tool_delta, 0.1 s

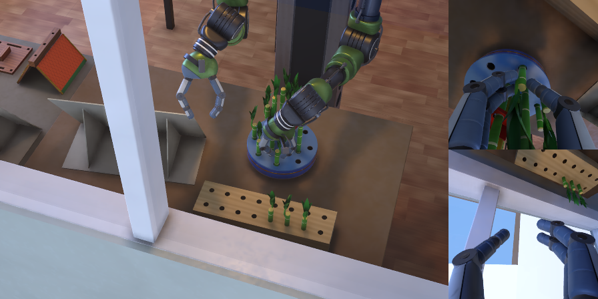R -81 1225 1169, 2 75 -66, 99 9 14, 41, tips 0 -29 146, 12 28 147, -12 28 147. L 124 1482 1252, 0 99 12, -99 1 -11, 11, tips 0 13 146, 12 -17 147, -12 -13 147. Base. Camera 1602, -1 76 65, 100 2 0

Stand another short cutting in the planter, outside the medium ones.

R500500500500500500501t500499500i500500500m500500500 L500500500500500500508t500505500i500495500m500495500 B500500500
